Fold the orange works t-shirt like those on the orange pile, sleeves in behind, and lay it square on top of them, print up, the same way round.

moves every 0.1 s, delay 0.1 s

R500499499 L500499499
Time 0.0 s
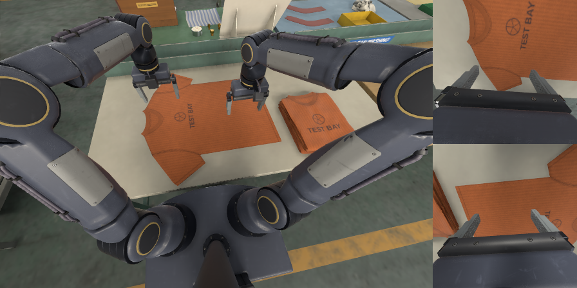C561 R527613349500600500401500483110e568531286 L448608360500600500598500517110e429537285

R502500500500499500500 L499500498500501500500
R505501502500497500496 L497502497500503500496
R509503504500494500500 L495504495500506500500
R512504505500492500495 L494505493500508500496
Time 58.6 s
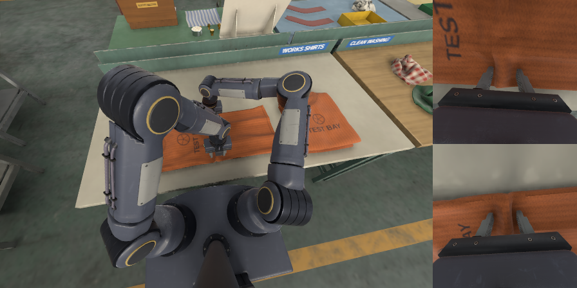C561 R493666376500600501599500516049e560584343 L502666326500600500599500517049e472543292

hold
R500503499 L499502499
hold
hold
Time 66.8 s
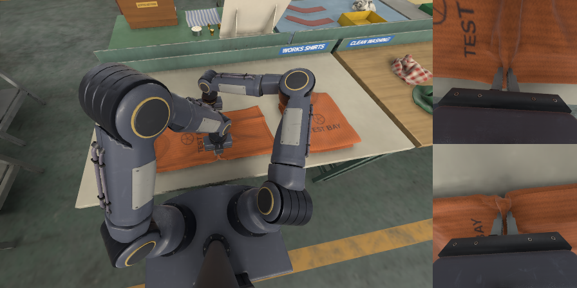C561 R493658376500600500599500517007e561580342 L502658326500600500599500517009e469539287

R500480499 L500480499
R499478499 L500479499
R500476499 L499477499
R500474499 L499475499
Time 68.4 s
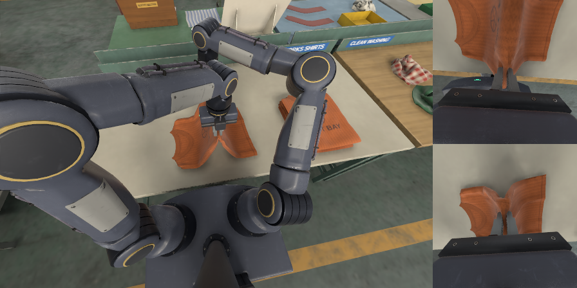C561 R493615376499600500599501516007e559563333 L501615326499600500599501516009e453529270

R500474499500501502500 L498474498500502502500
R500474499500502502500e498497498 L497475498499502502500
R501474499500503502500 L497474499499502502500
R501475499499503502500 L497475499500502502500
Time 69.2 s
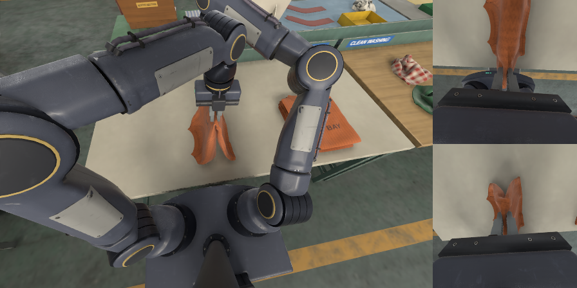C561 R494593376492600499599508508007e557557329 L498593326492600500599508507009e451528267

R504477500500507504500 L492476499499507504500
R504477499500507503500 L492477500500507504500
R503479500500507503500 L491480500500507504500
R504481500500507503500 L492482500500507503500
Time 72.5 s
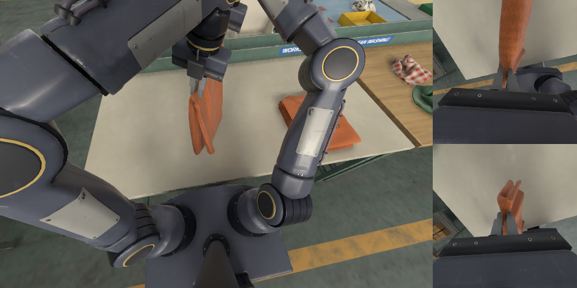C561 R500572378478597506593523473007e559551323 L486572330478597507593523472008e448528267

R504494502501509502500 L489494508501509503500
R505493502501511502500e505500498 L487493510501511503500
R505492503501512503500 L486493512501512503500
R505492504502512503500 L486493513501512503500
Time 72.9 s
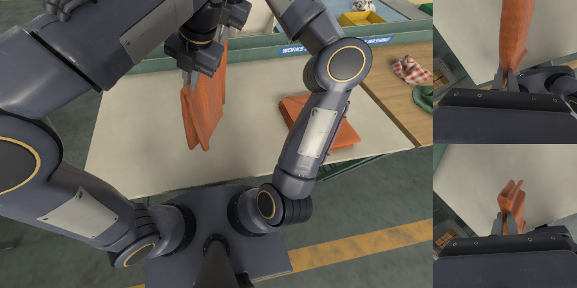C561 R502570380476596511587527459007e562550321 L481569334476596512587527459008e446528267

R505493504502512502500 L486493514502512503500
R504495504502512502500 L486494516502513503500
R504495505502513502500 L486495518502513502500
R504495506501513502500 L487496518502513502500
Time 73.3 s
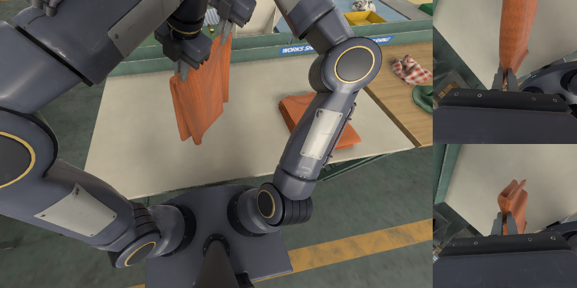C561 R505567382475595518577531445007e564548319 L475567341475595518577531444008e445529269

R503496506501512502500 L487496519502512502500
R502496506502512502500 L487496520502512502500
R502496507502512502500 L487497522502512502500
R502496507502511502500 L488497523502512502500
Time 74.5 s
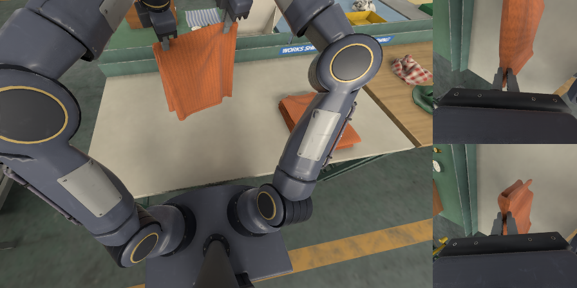C561 R507564394483592536539540417007e559547318 L461565373483592536538540417008e443534283

R499499511501509500500 L493499526502509500500
R498498511501509500500 L493499526502509500500
R498499510501509500500 L494499524501509501500
R498499509502507500500 L494499522501507501500
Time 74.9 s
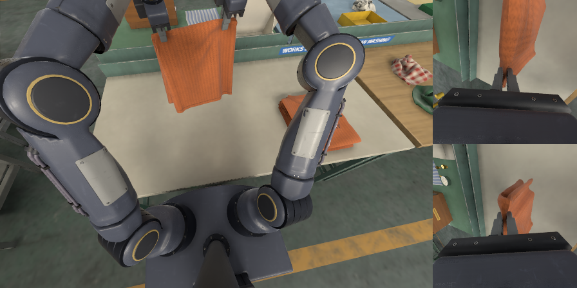C561 R506564400488591539527540413007e553548321 L458564385488591539527541413008e444539292

R499499509501506500500 L495499519501506500500
R499499508501505501500 L496499517501505500500
R498499506501504500500 L497499514501505500500
R499499505501504500500 L498499511501504500500
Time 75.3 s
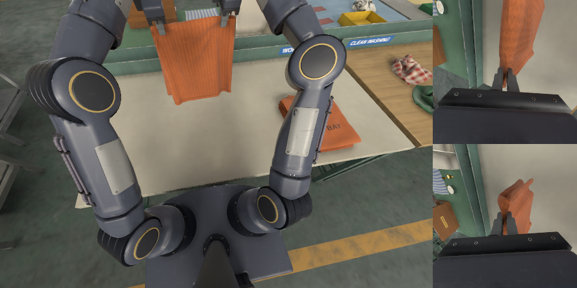C561 R506564404491591541519542411007e548549323 L456564393492591541519542411008e446545301

R498499504500503500500 L498499508501503500500
R499499503500502500500 L498499506
L499500503
hold
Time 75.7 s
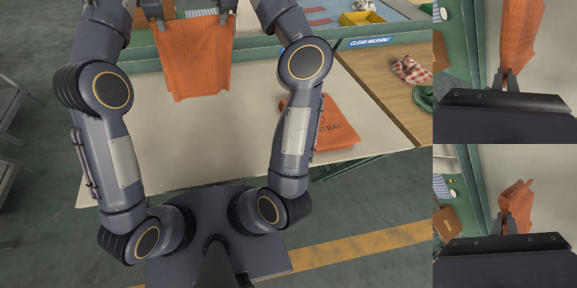C561 R505564406493591541516542411007e545551324 L455564397493591542516542411008e447549305

hold
hold
L500499498500501500500
hold
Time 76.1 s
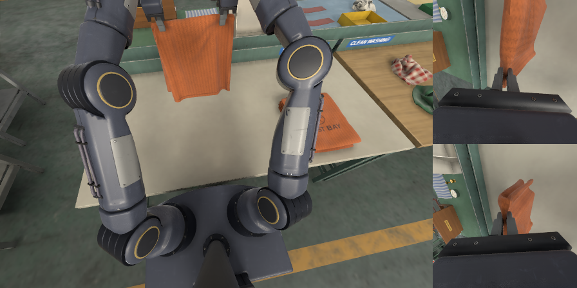C561 R505564406493591541516542411007e545551324 L455564397493591542516543411008e447549305

hold
hold
hold
hold
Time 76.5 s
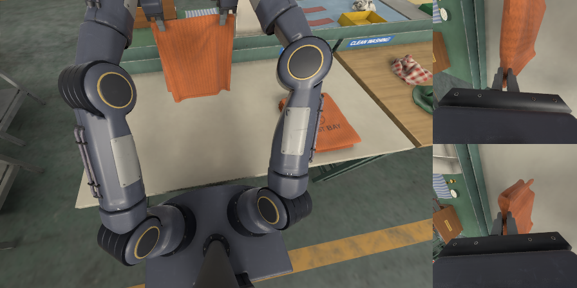C561 R505564406493591541516542411007e545551324 L455564397494591542515542411008e447549305

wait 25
B500497500
B500490500
B499482500
L503499499500500501500 B499475500
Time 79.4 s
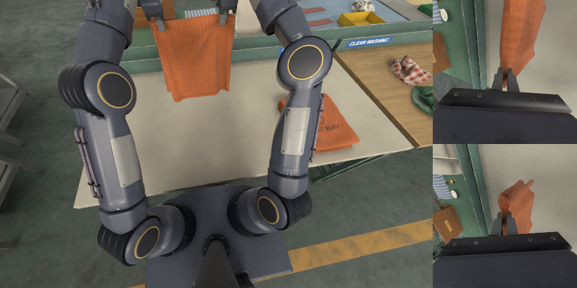C561 R505564406493591541516542411007e546550324 L455564397494591542515542411008e448549305

B499467500
B499461500
B498454499
B498450499
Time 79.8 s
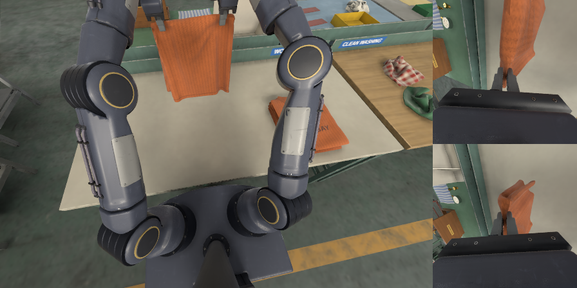C561 R505564406493591541516542411007e545551324 L455564397493591542515542411008e448549305

B498444500
B498439500
B498436499
B497432499
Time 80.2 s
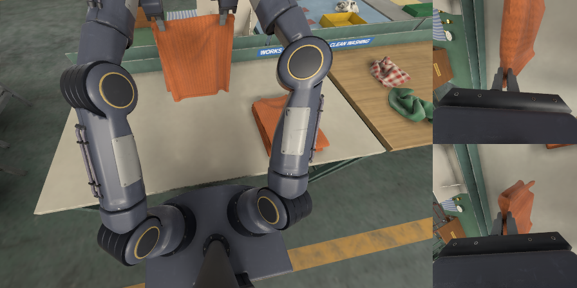C561 R505564406493591541516542411007e545551324 L455564397493591542515542411008e448549305

B497430500
B498429500
R501499499 B498430499
B497430499
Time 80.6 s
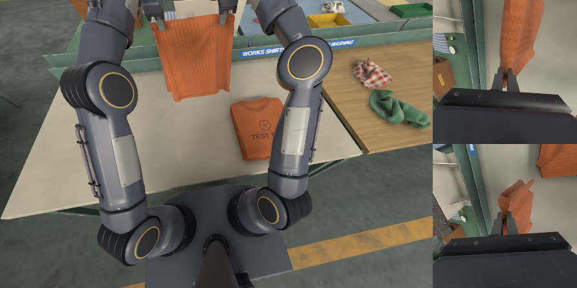C561 R505564406492591541516542411007e545551324 L455564397493591542515542411008e447549305

B497429500
B498433500
B498435499
B498440499
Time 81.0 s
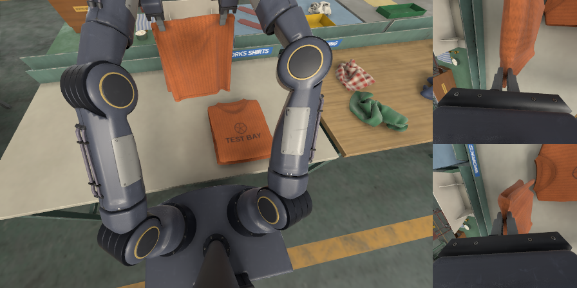C561 R505564406492591541516542411007e544551324 L455564397493591542515542411008e447549305

B498443500
B498448500
B498453500
B498460499
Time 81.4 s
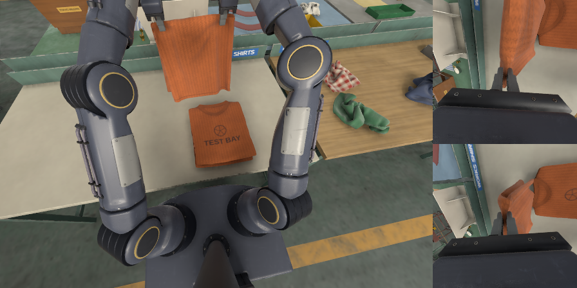C561 R505564406492591541516542411007e544551324 L455564397493591542515542411008e447549305

L497500498 B499466499
B499474500
B500481500
B500489500
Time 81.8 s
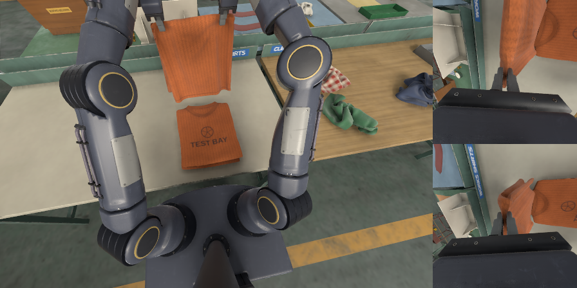C561 R505564406492591541516542411007e544551324 L455564397493591542515542411008e447549305

hold
hold
hold
hold
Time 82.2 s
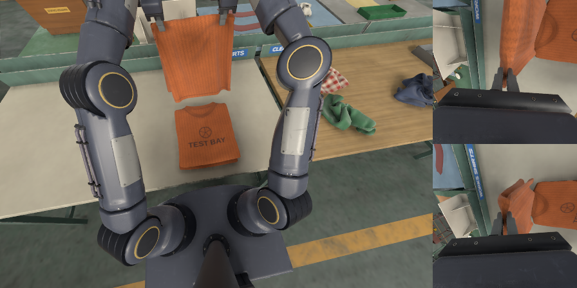C561 R505564406493591541516542411007e545551324 L455564397493591542515542411008e448549305

hold
hold
hold
hold
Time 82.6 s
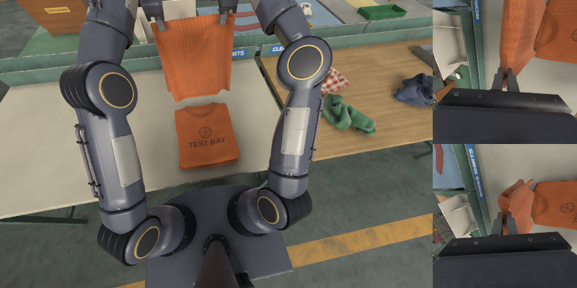C561 R505564406493591541516542411007e545551324 L455564397493591542515542411008e448549305

hold
hold
hold
hold
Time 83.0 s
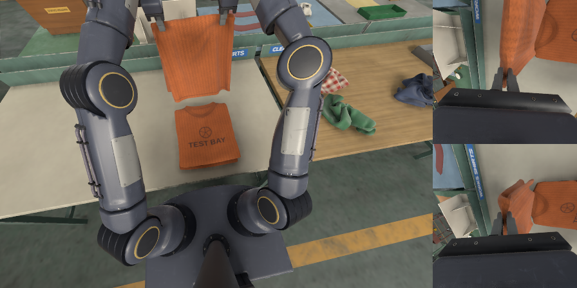C561 R505564406493591541516542411007e545551324 L455564397493591542515542411008e448549305

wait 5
R499503498 L499502498
R499507498 L498506498
R498509498 L497509498
R498510498 L498511497500500500500
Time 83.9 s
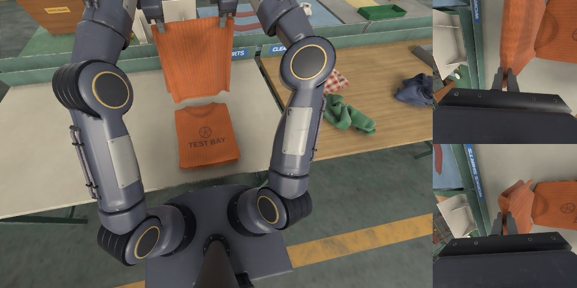C561 R505567406493591541516542411007e547550324 L455567397493591542515542411008e445547303

R497513498 L497512496
R497515498 L497515496
R497515497 L497516497
R498516496 L497516496
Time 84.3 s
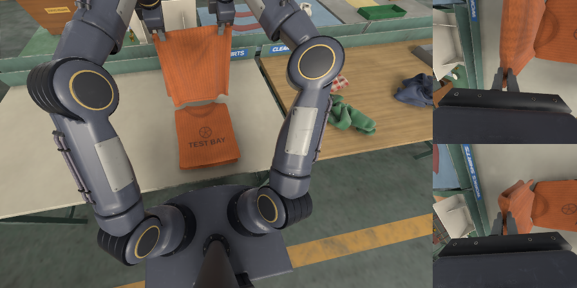C561 R504574406493591541516542411007e552550323 L454574397493591542516542411008e442544299

R500515491 L499515491500499500500
R501514484 L501514484
R503513477 L503514476
R504514472 L504513472
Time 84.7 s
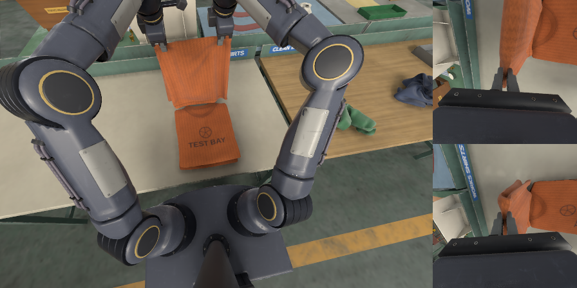C561 R504581400493591542516542411007e559547319 L454581391492591542517542411008e438539291

R504513472 L505512473
R505512475 L505513474
R505512476e515494486 L504513475
R505512475e515495486 L504512475
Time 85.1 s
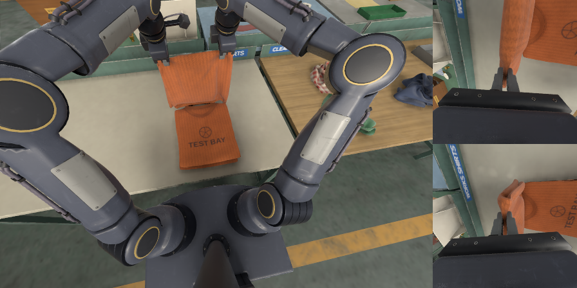C561 R506587389493591542516542411007e567543311 L456587380493591542517542411008e434534281

R504513475 L504512476
R504513477 L504513477
R504514478 L504515477
R504515478 L504515478
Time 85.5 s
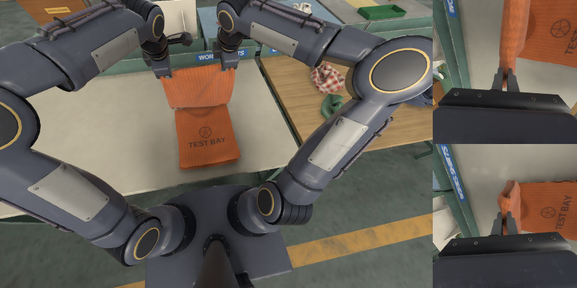C561 R508593379492591542516542411007e572540304 L457593370493591542517542411008e431531273

R504516479 L503516479
R503517479 L503517479
R503518479 L503518479
R504518479 L504518479
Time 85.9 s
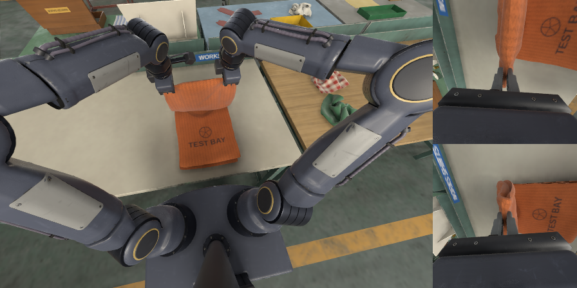C561 R509601370492591542516542411007e574538297 L459601361493591542517542411008e430530268

R504518480 L504518480
R504518480 L504518480
R504518480 L503518480
R503518480 L503518480
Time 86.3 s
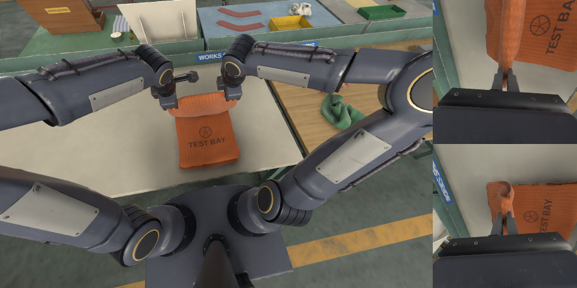C561 R511609362493591542516542411007e575536291 L460609353493591542517542411008e428529264

R503518479 L504518479
R504518480 L504518479
R504518480 L504518479
R503518480 L503518480
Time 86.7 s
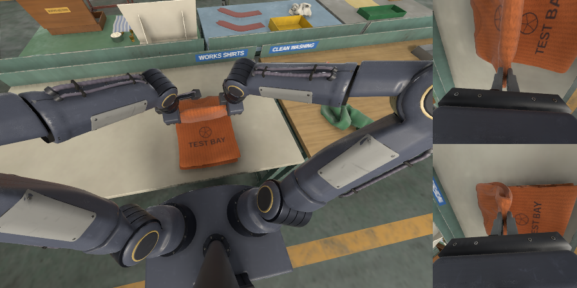C561 R512617354492591542516542411007e575534287 L462617344493591542517542411008e428529262

R503518480 L503518480
R503518480 L503518480
R504518479 L504518480
R504518480 L504519480
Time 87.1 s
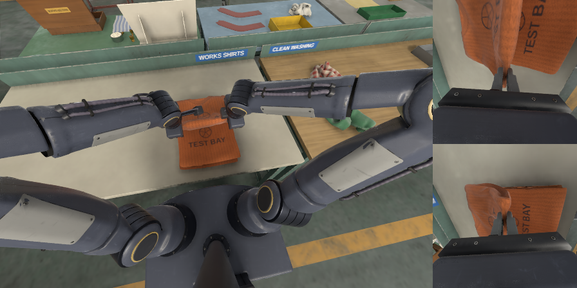C561 R514626345493591542516542411007e575533284 L463626336493591542517542411008e428529260

R503519480 L504519480
R503519480 L503518480
R503518480 L503518480
R503517480 L503517480
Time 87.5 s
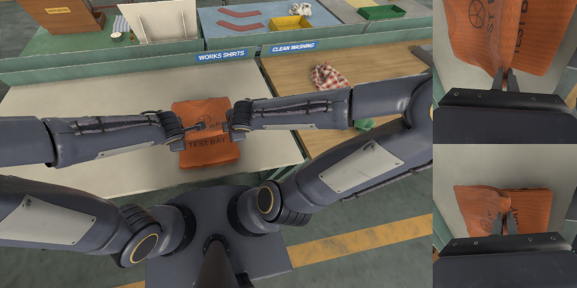C561 R515634337492591542516542411007e575533284 L465634328493591542517542411008e430528261

R504516482 L503516482
R503514484 L503514484
R502512486 L503512485
R502511487 L502511486
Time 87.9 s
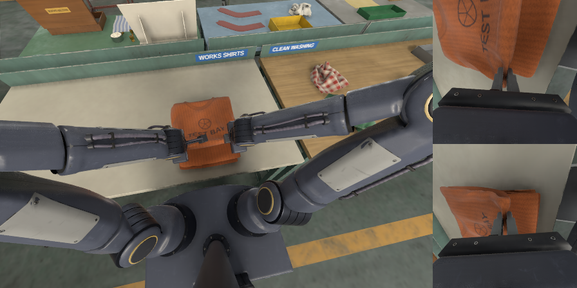C561 R516641330492591542516542411007e574534286 L466641321493591542517542411008e433528262

R502509488 L501510489
R502507490 L502508491
R501505492 L501505492
R501504494 L501504494
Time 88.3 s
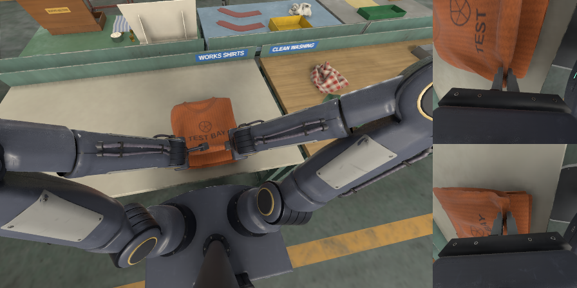C561 R517644326492591542516542411007e573534288 L467644317493591542517542411008e435528264

L501502496
R500501498
hold
hold
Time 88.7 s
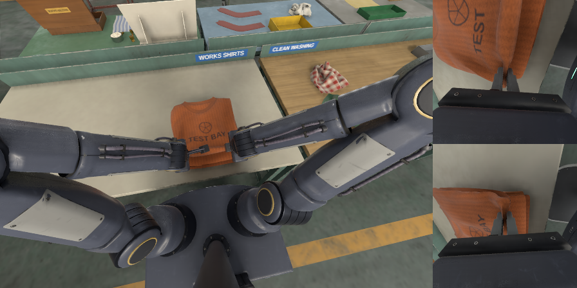C561 R517645326492591541516542411007e573534289 L467645317493591542517542411008e436528264

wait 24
R500500498 L499501498500501501500
R500501497 L499502496
R500502495e501502507 L500503495
R499503494e501503508 L500503495
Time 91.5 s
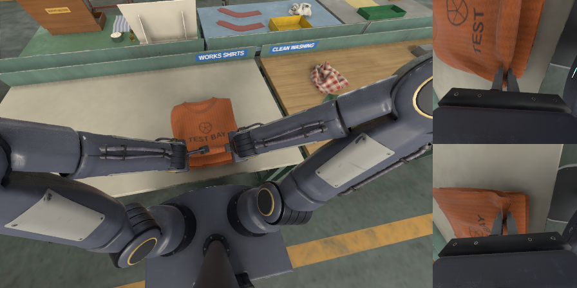C561 R517645325492591542516542411007e573534290 L467646316492591542516542411008e437528265

R500503495 L500503495
R500503495 L499503494
R500503494 L499503494
R500503494 L500503494
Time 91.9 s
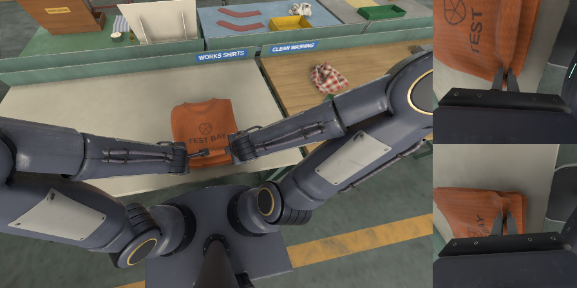C561 R517647323492591542516542411007e573535293 L467647314492591542516542411008e437528265

R500502494 L500502494
R499502494 L500502494
R499502495 L499503495
R500502496 L499502496
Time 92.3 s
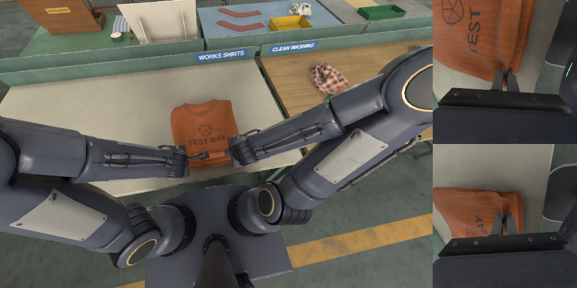C561 R517648321492591542516542411007e572536294 L467648312492590542516543411008e438528265

L500501497
hold
hold
hold
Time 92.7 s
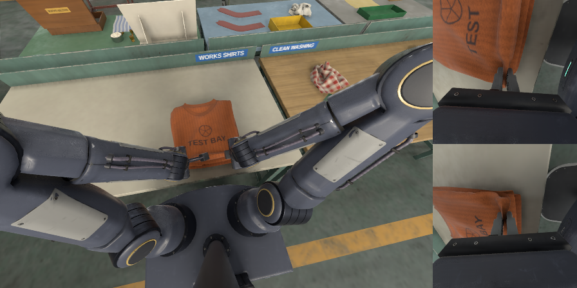C561 R517649321492591542516542411007e572536295 L467649312492590542516543411008e438528265

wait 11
R500499499500500500511 L500499498499501500510
R500498499500500500525 L500498498500500500524
R500497498 L500498499
R500497498 L500498499
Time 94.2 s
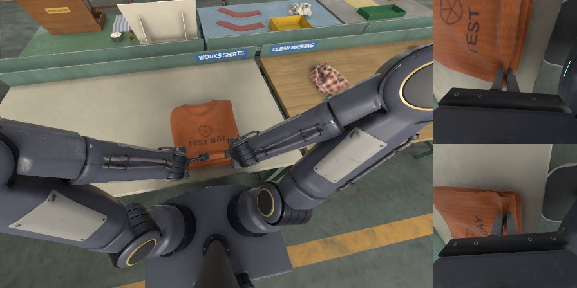C561 R517648321492591542516542411009e572535293 L467648311492590542516543411008e438528264

R500497499 L500498499
R500497499 L500497499
R500495497 L500495497
R500493496 L501493496
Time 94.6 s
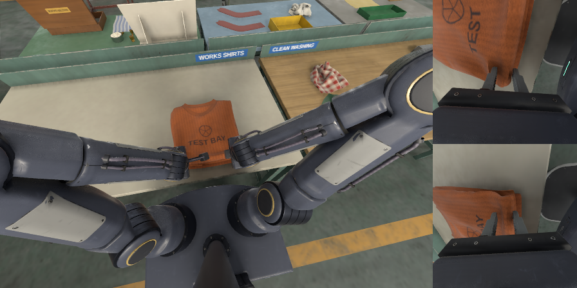C561 R517647320492591542516542411032e572534290 L467647311492590542516543411032e436528263

R501490495499500500500 L501490494499500499500
R502487494498500499500 L501487494498500499500
R501484493497500499500 L501483494497500500500
R501481494496500499500 L500480494495500500500
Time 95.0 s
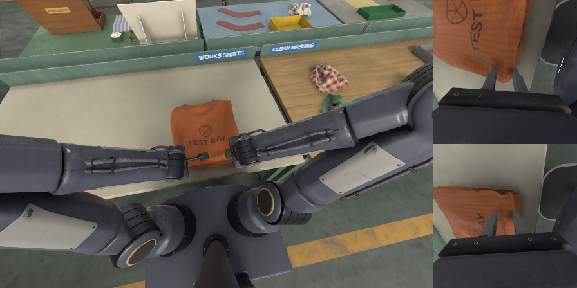C561 R518642318493592540516540410032e574532278 L467642309493591540516541410032e430528257

R503479496494500499500 L498479495493500499500
R505478497491500498500 L496479496492500498500
R508478500490500498500 L492478498490500498500
R511478503489500498500 L488478500489500498500
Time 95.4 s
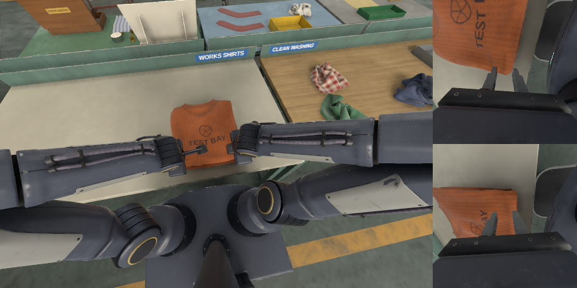C561 R519633317495595530517530406032e574531262 L466633307495595530517531406032e422529249

R515480506488500498500 L484480501489500498500
R517482508488499498500 L480482501489501498500
R517485509490499498500 L481485502490501498500
R515488509491500498500 L483488503491500499500
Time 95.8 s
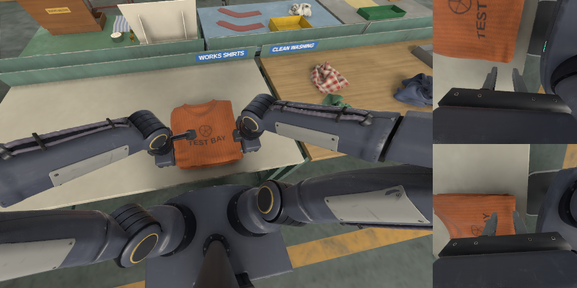C561 R526624320497599513518514403032e573530260 L458625308498599514517514402032e418531244

R511492507493500498500 L487492502493500499500
R508495504495500499500 L492495501495500499500
R504497501 L496497500497500500500
hold
